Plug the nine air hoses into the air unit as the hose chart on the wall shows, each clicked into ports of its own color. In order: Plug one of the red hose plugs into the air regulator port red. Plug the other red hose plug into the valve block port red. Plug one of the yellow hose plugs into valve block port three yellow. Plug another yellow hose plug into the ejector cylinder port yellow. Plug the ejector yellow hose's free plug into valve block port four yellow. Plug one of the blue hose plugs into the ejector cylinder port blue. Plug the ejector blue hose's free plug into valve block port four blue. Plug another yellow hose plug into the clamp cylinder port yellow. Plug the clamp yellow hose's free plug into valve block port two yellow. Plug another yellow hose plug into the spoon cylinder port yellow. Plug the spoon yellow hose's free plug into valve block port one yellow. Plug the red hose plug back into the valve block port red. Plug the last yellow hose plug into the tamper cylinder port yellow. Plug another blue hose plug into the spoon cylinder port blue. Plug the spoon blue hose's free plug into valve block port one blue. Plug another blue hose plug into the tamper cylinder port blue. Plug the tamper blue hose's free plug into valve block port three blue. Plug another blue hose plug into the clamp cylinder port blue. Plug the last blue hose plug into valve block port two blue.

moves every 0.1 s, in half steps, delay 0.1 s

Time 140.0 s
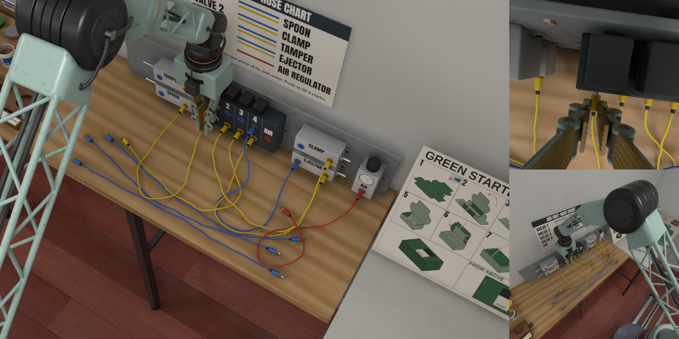C556 R478797488500600500586500449011e438640405

hold
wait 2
R503500505
R507502509
R507502511
R507502511
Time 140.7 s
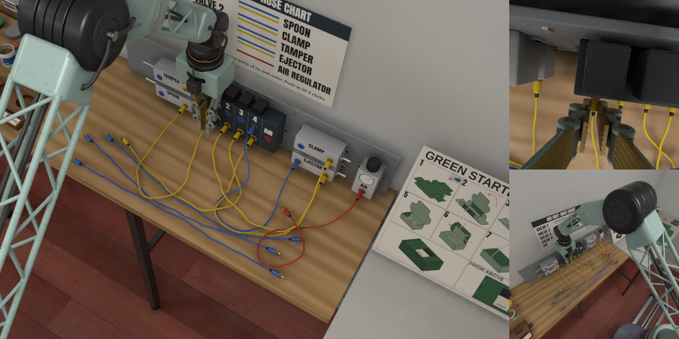C556 R479797489500600500586500449011e438640405

R507498511
R509500511
R508500513502500498500
R510500515
R510500515
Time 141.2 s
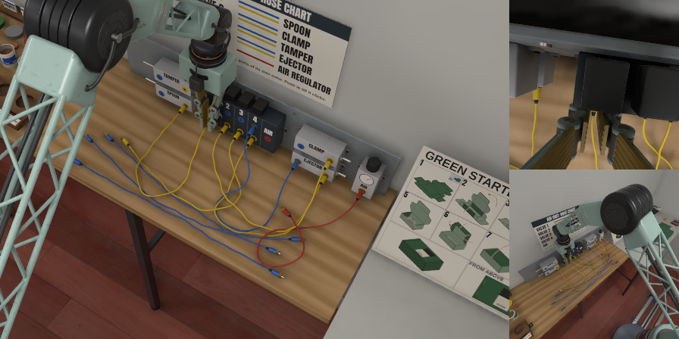C556 R480797492499600499586500449011e440643407

R512500518
hold
R507500509
R503500505
R500500500
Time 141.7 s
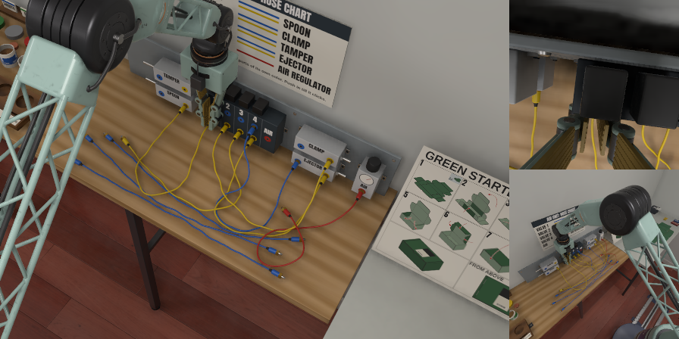C556 R481797493499600499586500449011e440643407

R498498498
R499498496
hold
hold
R500498498
R500498500498500500511
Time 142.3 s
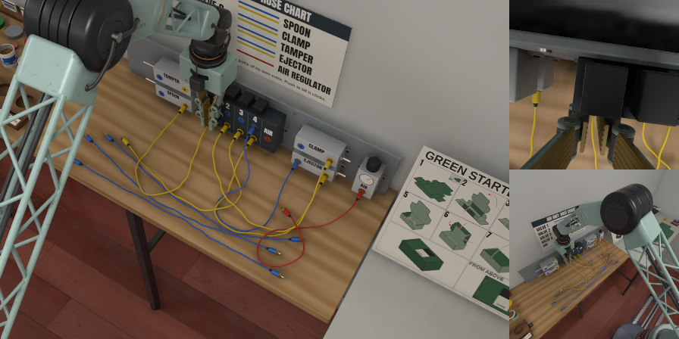C556 R481797493500600500586500449011e439643407

hold
R500498500500500500500
hold
hold
hold
hold
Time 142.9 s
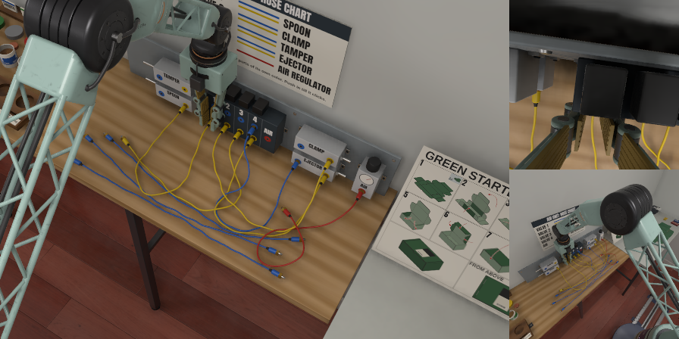C556 R481797493500600500586500449022e439643407

R495484489
R489464476
R491442460
R503434450
R538432445
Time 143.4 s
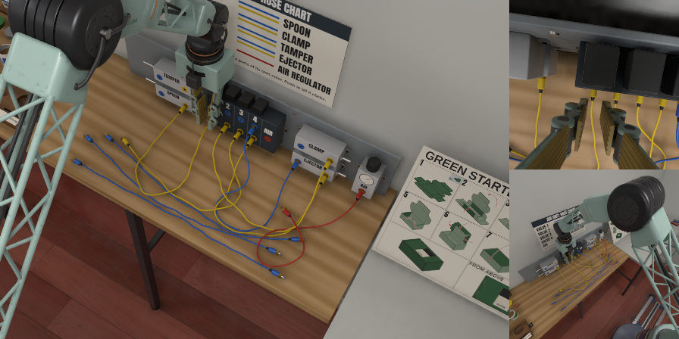C556 R480787485501600501586500449022e437634399

R576438446
R604464448
R609488452
R592510478
R568522505
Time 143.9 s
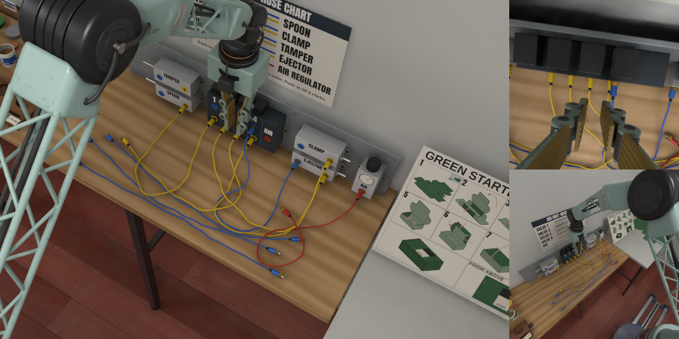C556 R503779474499600501586501449022e448632390

R537532513
R513534508
R500522502
hold
hold
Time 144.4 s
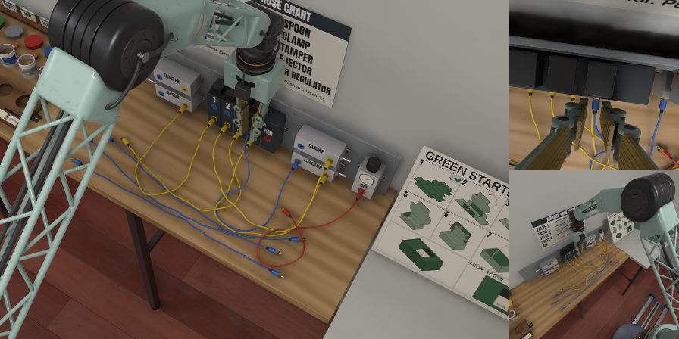C556 R508785476499600500586500449022e452637394

hold
hold
hold
R502500498500500500478
hold
hold
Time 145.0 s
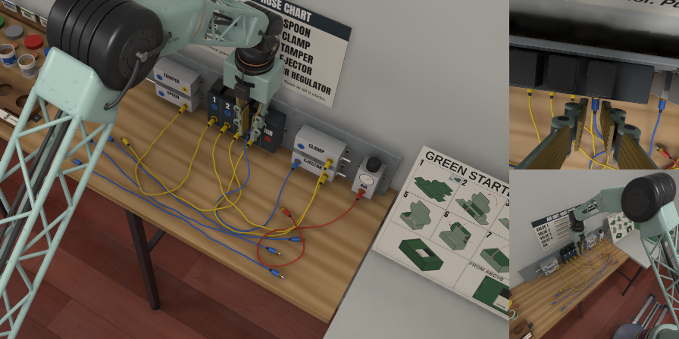C556 R508785475500600500586500449022e452637393

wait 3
R500500500
hold
hold
R502500502
R504500503
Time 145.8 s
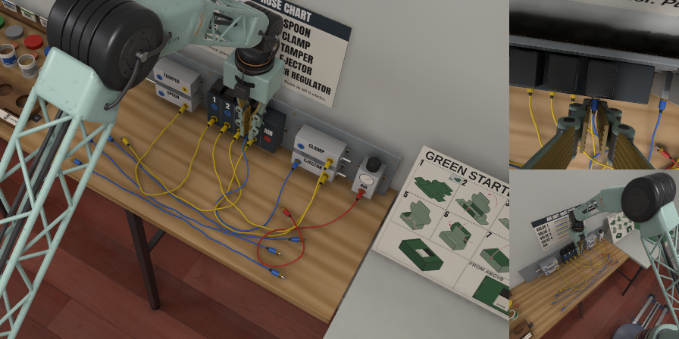C556 R508785476500600500586500449011e452637394

R505500507
R507500509
R509502511
R509502511
hold
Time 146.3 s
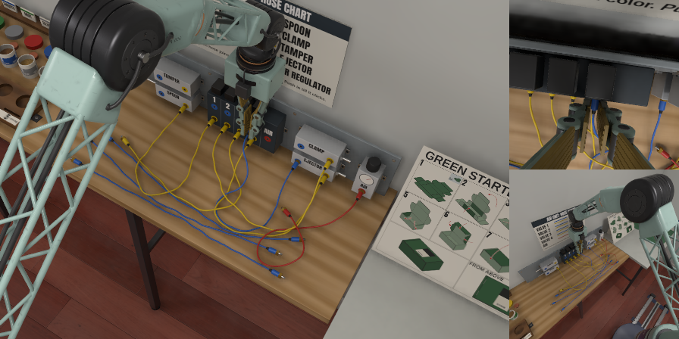C556 R508785476499600499586500449011e453638395

hold
R503502505
R502502500
R500502498
R501500496
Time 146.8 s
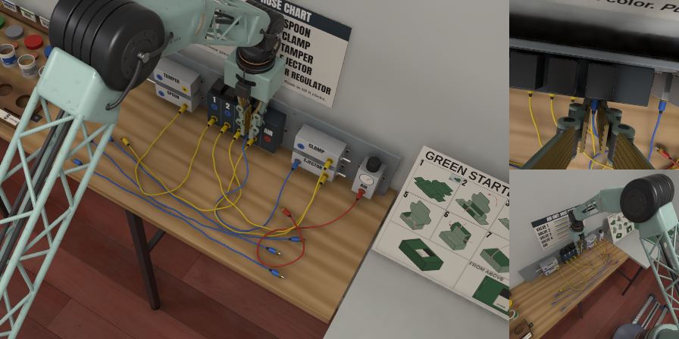C556 R508785476500600500586500449011e452637394

hold
hold
R500500498
R500500498500500500511
hold
hold
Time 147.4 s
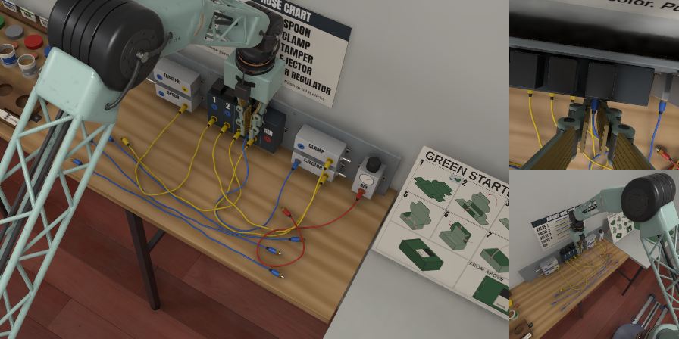C556 R508785476500600500586500449019e452637393

hold
R500500502
hold
hold
hold
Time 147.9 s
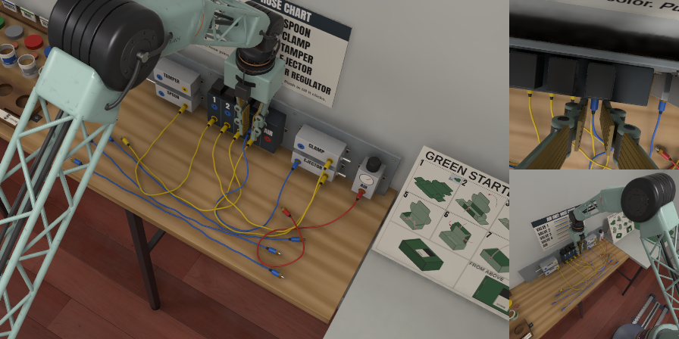C556 R508785476500600500586500449022e452637394

R493484489500500500497
R490468472500496500500
R495464447500480500500
R510480427500460500500
R531496417498448500500
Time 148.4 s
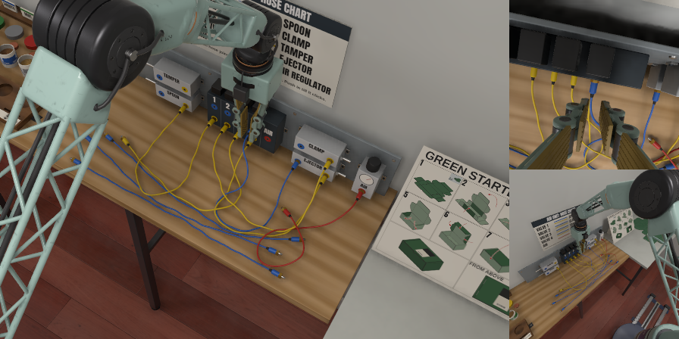C556 R507780466500600501593500462019e450629386

R548504416498444502500
R557512419498444502500
R559512419498444502500
R557510419498444500500
R557514421498444498500
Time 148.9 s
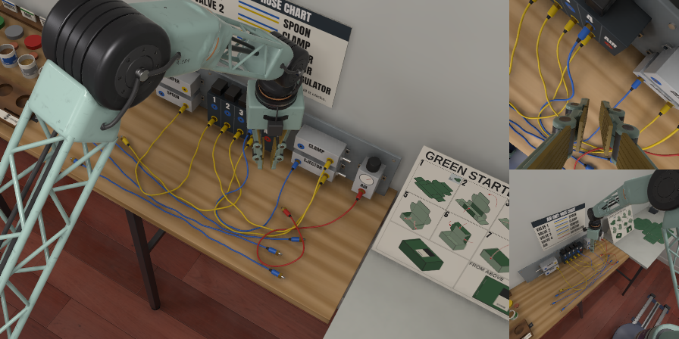C556 R521782445499600501599501514019e458626374

R557514421498444498500
R553514424498448498500
R542516441498460498500
R530514460496472497500
R515510480496486499500
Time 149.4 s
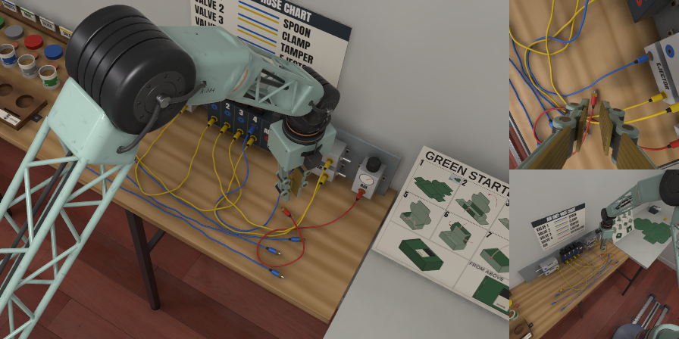C556 R534785428500600501585500552019e466626366

hold
R498500500498500498500
hold
hold
R499526504487504492500
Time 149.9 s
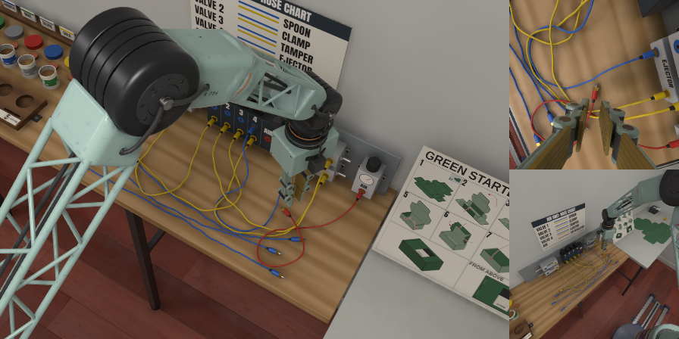C556 R534786427500600500584500554019e466626367

R497554506474506484500
R497580510466506481500
R497582504468506480500
R499568504480504485500
R498546502
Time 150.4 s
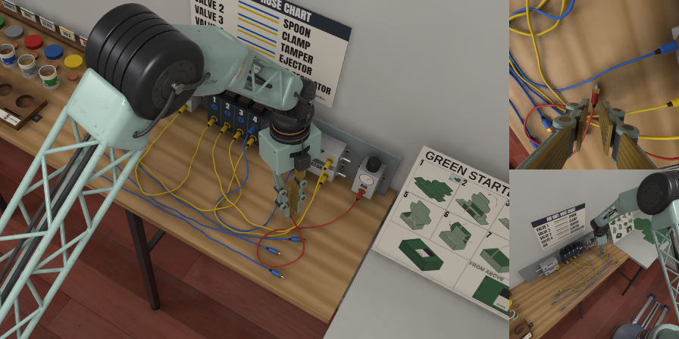C556 R534803428512597478587501550019e467639384

R500520498
R500510500500500498500
hold
hold
hold
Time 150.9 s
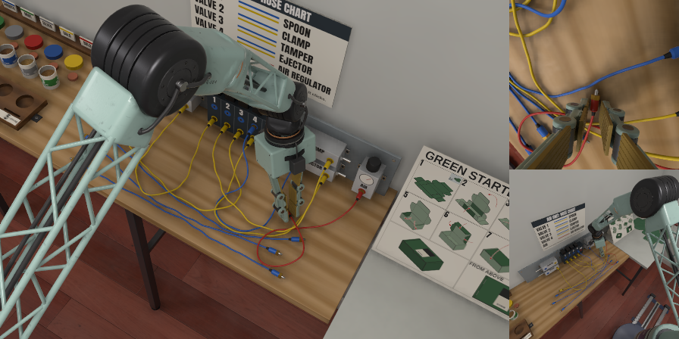C556 R534806428513596477587500549019e467640386

R500500500500500500481
hold
hold
hold
hold
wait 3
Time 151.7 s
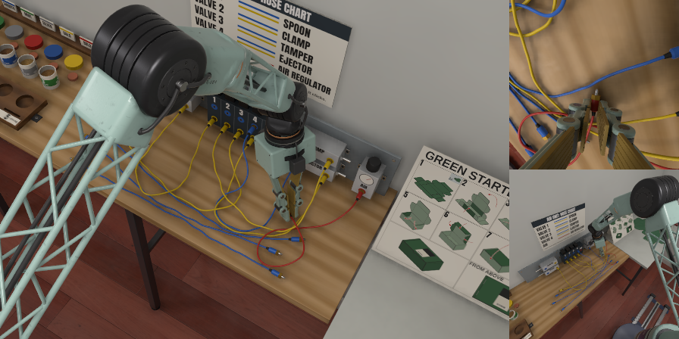C556 R534806428513596477587500549011e467640386

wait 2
R500482500500504500500
R500460500502508500500
R500434500506520503500
R498420502507534505500
R488416515509546507500
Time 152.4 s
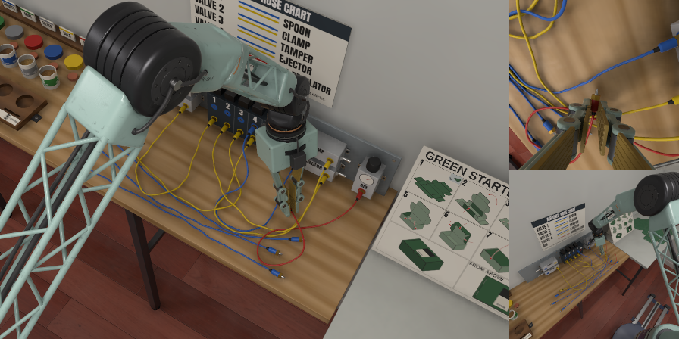C556 R534796428511597479591498540011e464634381

R475424533511550506500
R457450561511552506500
R443472581514552504500
R435488592514552502500
R433488592514552500500
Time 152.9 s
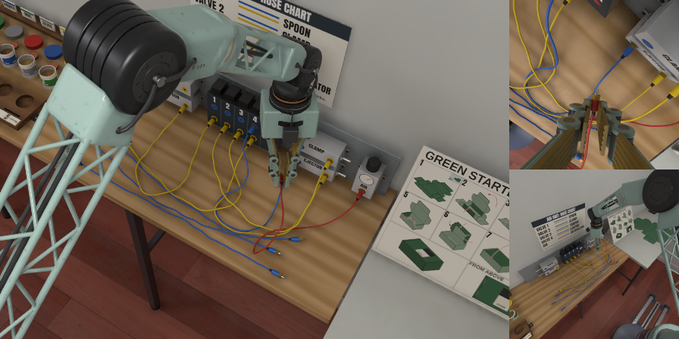C556 R524782441500599486600499495011e459631381

R437498592516550498500
R446512587516550498500
R474538569514544498500
R501558549512534500500
R515552534510520501500
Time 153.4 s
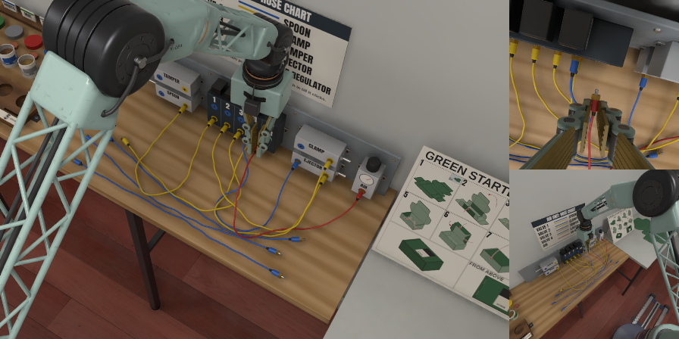C556 R512785462500600496589498454011e455634389

R515528526
R508510515
R503504506
hold
hold
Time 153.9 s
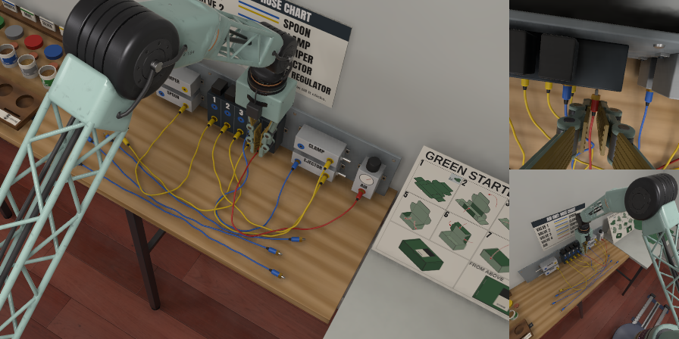C556 R515791467499600500586500449011e457637391

hold
R503502505
R507502509
R507504511
R507502511
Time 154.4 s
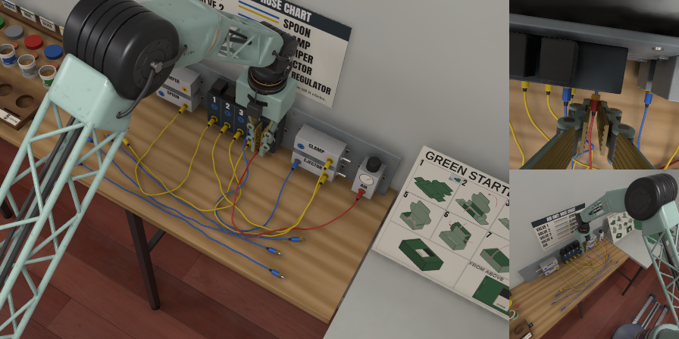C556 R515791468499600500586500449011e458639392

R507500511500500498500
R507500511
R508500513
R510500515
R510500517
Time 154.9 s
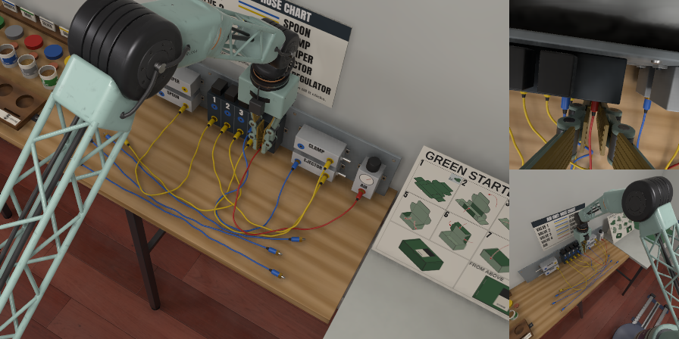C556 R517791470499600499586500449011e459641393

R510500517
hold
hold
R503500505
R500500500
